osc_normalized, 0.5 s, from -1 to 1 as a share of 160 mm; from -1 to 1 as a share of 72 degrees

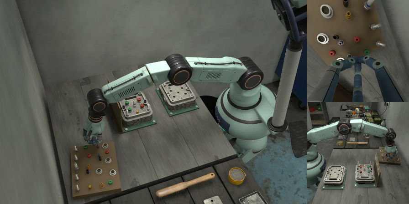R 713 -2 75, 20 1 -98, 45 -89 9, 1, tips 0 -7 147, 8 4 147, -8 5 147. Base. Camera 770 937 1287, -24 -64 -73, -94 34 1

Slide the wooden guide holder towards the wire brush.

[0.002, 0.028, -0.014, 0.010, 0.001, -0.058, 1.00, 0.000, 0.022, -0.013, -0.029, -0.015, -0.017, 0.026, -0.013, -0.020, 0.000, 0.000, 0.000]
